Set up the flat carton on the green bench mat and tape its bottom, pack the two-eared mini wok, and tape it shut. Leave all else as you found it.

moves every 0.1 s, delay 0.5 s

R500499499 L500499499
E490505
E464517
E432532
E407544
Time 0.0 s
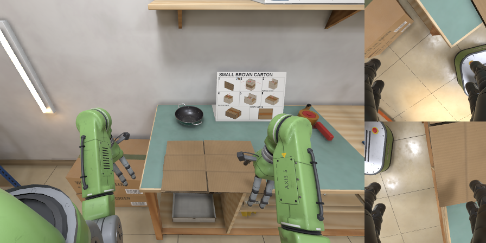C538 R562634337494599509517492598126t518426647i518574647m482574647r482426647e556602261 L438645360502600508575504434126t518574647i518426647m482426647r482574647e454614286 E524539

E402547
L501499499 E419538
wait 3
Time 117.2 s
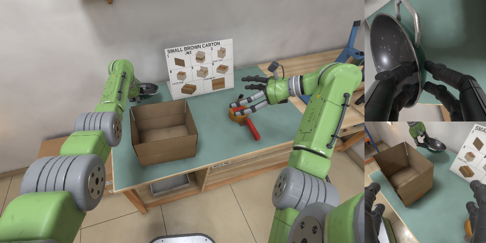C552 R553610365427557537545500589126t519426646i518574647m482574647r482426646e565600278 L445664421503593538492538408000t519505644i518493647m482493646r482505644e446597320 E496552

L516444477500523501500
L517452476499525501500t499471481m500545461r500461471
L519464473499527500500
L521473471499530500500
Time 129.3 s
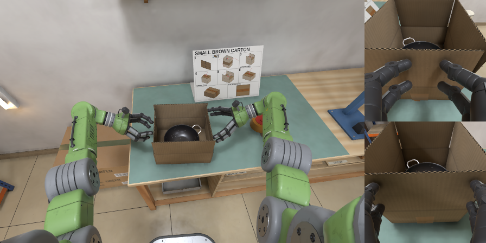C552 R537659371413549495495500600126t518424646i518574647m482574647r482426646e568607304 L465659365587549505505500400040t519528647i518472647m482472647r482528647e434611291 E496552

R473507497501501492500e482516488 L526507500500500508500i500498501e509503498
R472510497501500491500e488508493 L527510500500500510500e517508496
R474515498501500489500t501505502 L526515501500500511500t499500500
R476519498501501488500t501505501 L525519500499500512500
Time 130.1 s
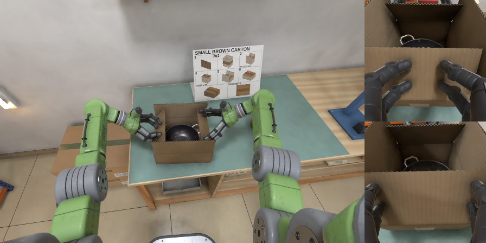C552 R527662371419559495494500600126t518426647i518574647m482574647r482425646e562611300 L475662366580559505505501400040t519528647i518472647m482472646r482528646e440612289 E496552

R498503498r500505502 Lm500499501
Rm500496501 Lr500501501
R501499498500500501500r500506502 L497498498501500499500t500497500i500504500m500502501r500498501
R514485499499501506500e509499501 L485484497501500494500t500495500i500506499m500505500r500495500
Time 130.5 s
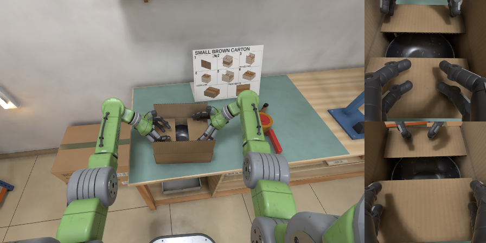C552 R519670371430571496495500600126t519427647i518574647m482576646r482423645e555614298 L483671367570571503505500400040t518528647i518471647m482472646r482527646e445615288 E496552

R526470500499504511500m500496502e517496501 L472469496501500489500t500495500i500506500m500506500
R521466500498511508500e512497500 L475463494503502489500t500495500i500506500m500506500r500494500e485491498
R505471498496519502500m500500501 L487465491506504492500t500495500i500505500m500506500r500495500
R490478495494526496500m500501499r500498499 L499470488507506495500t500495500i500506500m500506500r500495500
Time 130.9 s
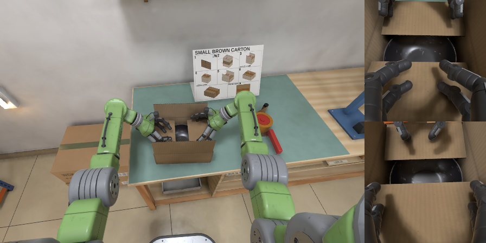C552 R518671371431572496495500600126t519426647i518574647m482576646r482425646e554614297 L483671366570572503505500400040t519528647i518472647m482472647r482527647e446615288 E496552

R482480495493530493500m500502499r500497499 L505471487507506497500t500495500i500506500m500506500r500494500
R479481496493531492500 L508472487508506497500t500495500i500506500m500506500r500495500
R479482498493531493500 L508474488508506497500t500495500i500506500m500506500r500495500
R479483500493531493500 L508476488508506498500t500495500i500506500m500506500r500494500
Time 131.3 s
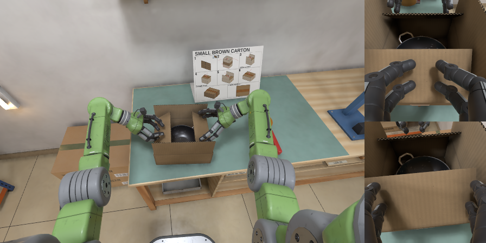C552 R525662371424565502505502600126t519426647i518574647m482572647r482429648e558615295 L475661364578562504503503400027t519521647i518479647m482478647r482522647e441614286 E496552

R479486501493531492500e486500485 L509479486508506498500t500495500i500506500m500506500r500495500
R479491504493531492500 L510486479508507498500t500495500i500506500m500506500r500494500
R478496508493531492500 L509493473509507498500t500495500i500506500m500506500r500494500
R477499511493532492500 L509497470510507499500t500495500r500494500
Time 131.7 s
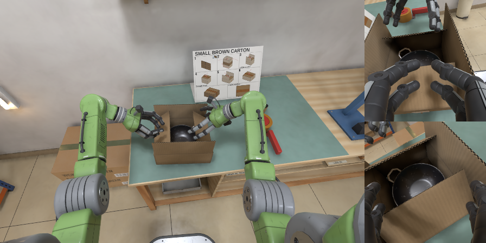C552 R519654371437573526546509588126t519426647i518574647m482574647r482426647e553617280 L478649360581558505496514401014t519515647i518486647m482485647r482516647e442613282 E496552

R477501512493532491500 L509499469510507499500t500496498i500507497m500507497r500494497e506511473
R478502512493531491500 L510500469509507499500t500485492i500523487m500523487r500478488e506512474
R479502512494529492500 L509500471509507498500t500490495i500516492m500516492r500485493e505512475
R487501508496519495500e481484519 L506500481t500496499i500506498m500506498r500495498e503508485
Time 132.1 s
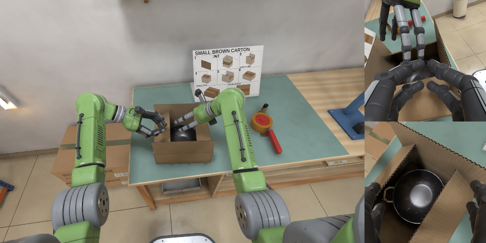C552 R511649373461583540581510558126t519426647i518574647m482574647r482426647e546615273 L481641353583555505488526404001t519509647i518492647m482492647r482510647e444612276 E496552

L503501491502502499500t500497499
L502500497500501500500r500495498
Li500506497m500506497r500495498
hold
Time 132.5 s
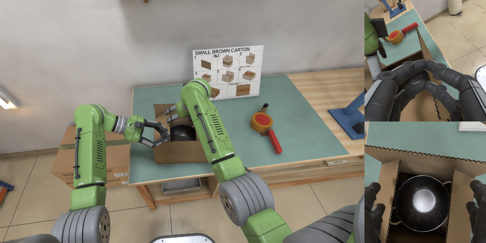C552 R502650378490590542599503517126t519426647i518574647m482574647r482426647e538610280 L485640341584554505480539410000t519506646i518495646m482495646r482506646e446616264 E496552

L500500500t500497498
Li500505497m500505497
R501500500 Lr500496497
Li500505498r500496498
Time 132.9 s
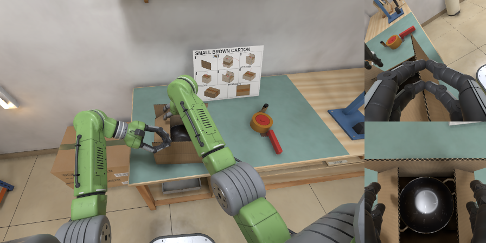C552 R500650380498591541600500505126t519426647i518574647m482574647r482426647e533606285 L486641338585553505478543412000t519507647i518494647m482494647r482507647e447618259 E496552

Lm500505498
Li500505498
Lt500497499
R500506500
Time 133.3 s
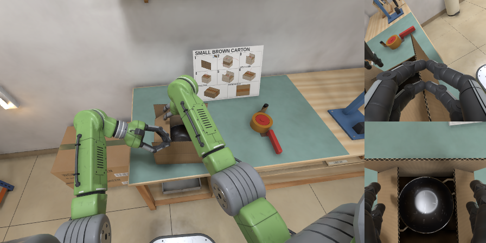C552 R500650380498591541600500505126t519426647i518574647m482574647r482426647e533606285 L486641338585553504478543412000t519507646i518495647m482494647r482507647e447618260 E496552

R500519501500501500500 L500501500501501500500t500498499
R500529501 L500503501501502500500r500496498
R501533501 L500503501501502500500
R500532502501501500500 L500503501i500504498
R501533502 L499503501501501500500m500504498
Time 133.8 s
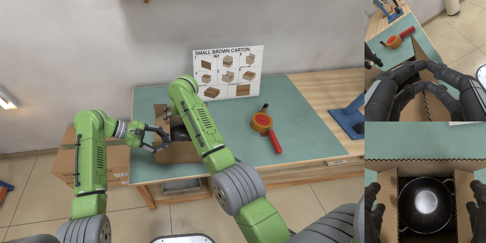C552 R501650380498591541600500506126t519426647i518574647m482574647r482426647e533606285 L486641338585553504478543412000t519507646i518494647m482494646r482507646e447618260 E496552

R500532501 L499503502501501500500
R501531501500501500500 L500503503502501501500
R501525501m500499501r500501500 L500505505501501501500
R501515500 L500507508
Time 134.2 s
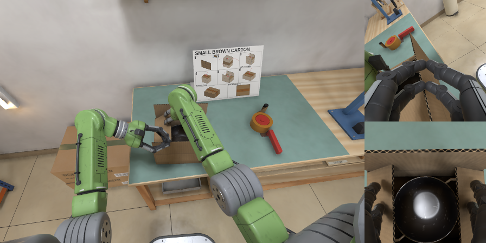C552 R501662381498591540600500504126t519426647i518574647m482575646r482425647e533610285 L486642338585553503476544413000t519507646i518495647m482494646r482507646e447618261 E496552

Rm500497501 L500508513497498500500
Rr500504501 L500506518492495500500
L500506521488492500500r500497499
Rm500495502r500505502 L500508522487491500500r500498499
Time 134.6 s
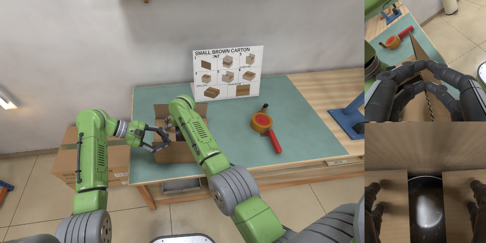C552 R500673382499591541600500503126t519426647i518574647m482575646r482425646e532614287 L485643340585553503475545414000t519507646i518494646m482494646r482507646e447619263 E496552

L500511523487491500500m500503498
Rr500506503 L500513523487492500500
R501501501m500494502 L499515522489493500500r500499499
R502496502r500507503 L499516519
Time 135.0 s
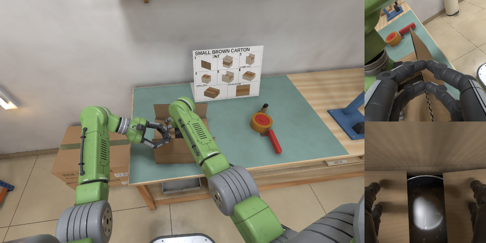C552 R500675383499591541600500503126t519426647i518574647m482576646r482424645e532614287 L485646346585553502478539411000t519507646i518494646m482495646r482506645e446618268 E496552

R502488503m500494502 L499517515500499500500
R502479505m500495502 L500517511506503501500
R503470506r500505502 L499518506510506501500
R504462505499500500500m500499501 L499519501513507501500
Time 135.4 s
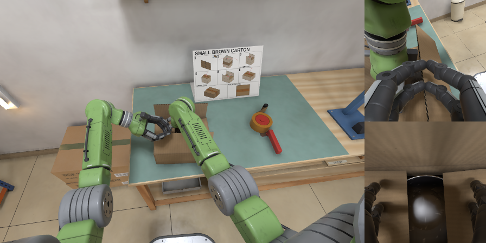C552 R500675383499591541600500503126t519426647i518574647m482576646r482424645e532614287 L485649356585553502489522403000t519507646i518494646m482494646r482506645e445616278 E496552

R504454505497500500500m500503499r500498499 L498521496514507501500r500498500
R504449505496500499500m500504499r500496499 L498522492514507502500
R506450511495500499500m500503499 L499524489510500502500
R508455519494500500500r500498499 L500523487504488501500
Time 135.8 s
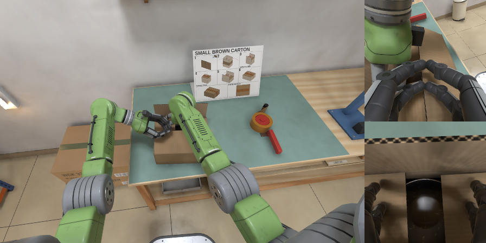C552 R501669384499591541600500503126t519426647i518574647m482571648r482428648e532612287 L485655362585553502487524404000t519507646i518494646m482493646r482507645e444617284 E496552

R507468531493500500500e494470543 L500521488498480500500r500501501e504515473
R505485541494500500500 L501517493497477499500t500498498
R503505539496500500500 L501514496498479499500
R502521524r500499500e498490521 L502510497498482499500r500502501e507516469
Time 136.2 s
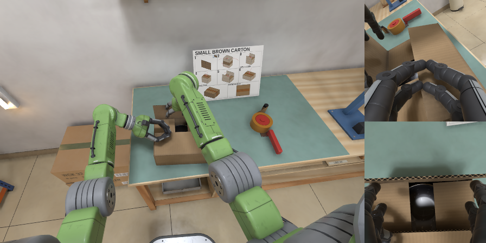C552 R502651386499593537600499503126t519426647i518574647m482573647r482427647e532604291 L484662361585553504478542412000t519507646i518494646m482490647r482504644e444621283 E496552

R501528507 L502509497498487500500t500498499i500503498
R501528494501500500500 L503509496499491499500
R501521486 L503508496500494499500m500507497r500504501
R501514480 Lr500505501
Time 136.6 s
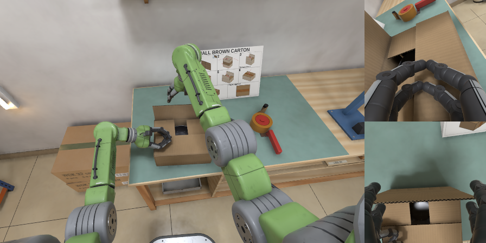C552 R505641400499596528600500503126t519426647i518574647m482574647r482427647e530592307 L484670359581553526502541409000t519507646i518495646m482491647r482502644e446627269 E496552

R502508477 Lm500507497r500506502
R502508475
R502512474m500499500 Lr500507503
R501518472 Lr500507503
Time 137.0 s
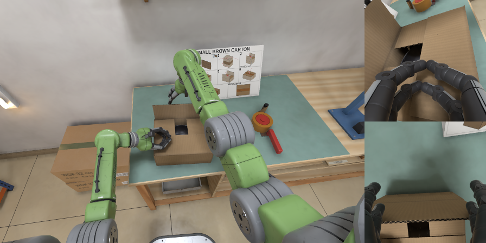C552 R505650402500596527600500503126t519426647i518574647m482574647r482426647e529590312 L484669359575553539517540410000t519508645i518495646m482489647r482500643e448629260 E496552

R501525473m500497501 Lm500507497
R502531477 Lr500508502
R502535482m500496502 Lm500506497
R501538487m500495502r500502500
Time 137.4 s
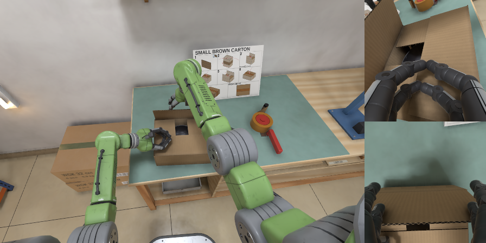C552 R506653393500596528600499504126t519426647i518574647m482576646r482426647e531597304 L484669359575553540519540411000t519508645i518495646m482489647r482499642e448630258 E496552

R501532492m500495502
R501519496m500495502 Lm500506498r500509504
Rm500495502r500503501
Rm500494502r500504502 Lr500509504
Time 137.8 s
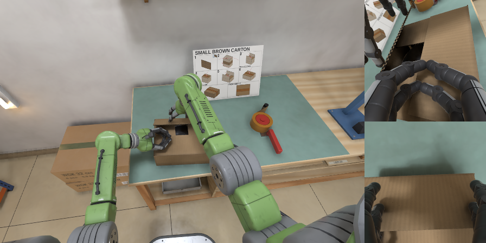C552 R506662384500596529600499503126t519426647i518574647m482577645r482424646e533603295 L484669360575553540519541411000t519508645i518495646m482489647r482499641e448630259 E496552

hold
R504492502t500506500i500494500m500491501r500509501 L499498497t500503501i500498501m500501500r500515506
R511469509t500511500i500489500m500487501r500514501 L492480497t500524504i500476505m500478504r500536509
R518451515t500511500i500489500m500487501r500514501 L486465498499500499500t500541504i500452503m500453502r500558507
